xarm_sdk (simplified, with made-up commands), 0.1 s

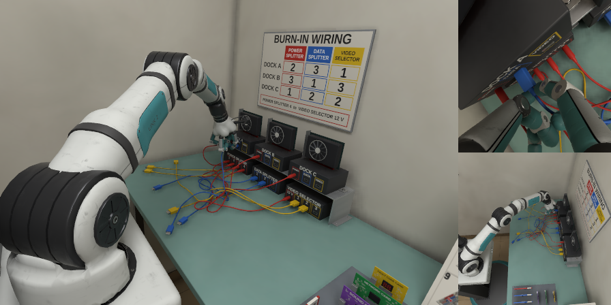R 698 513 918, 44 9 -89, -89 11 -43, 39, tips 0 28 100, 8 0 145, 16 22 108, -16 22 108, -8 1 145. Base. Camera 51 -343 1305, 56 75 -36, 81 -58 6
arm.set_servo_cartesian([698.0, 513.2, 918.2, -154.2, 7.5, -93.6])
arm.set_gripper_position(208)
arm.move_thumb(0.0, 28.2, 99.6)
arm.move_index(8.0, 0.5, 145.5)
arm.move_middle(15.6, 22.0, 108.1)
arm.move_ring(-15.6, 21.8, 108.0)
arm.move_little(-7.9, 0.9, 145.1)
base.move(0.0, 0.0, 0.0)

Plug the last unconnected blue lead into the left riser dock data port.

arm.set_servo_cartesian([700.7, 511.8, 919.2, -153.9, 7.4, -93.7])
arm.set_gripper_position(206)
arm.move_thumb(0.0, 27.8, 99.8)
arm.move_index(-2.4, -6.7, 141.5)
arm.move_middle(15.7, 22.1, 108.2)
arm.move_ring(-16.0, 21.6, 108.2)
arm.move_little(2.1, -7.2, 142.1)
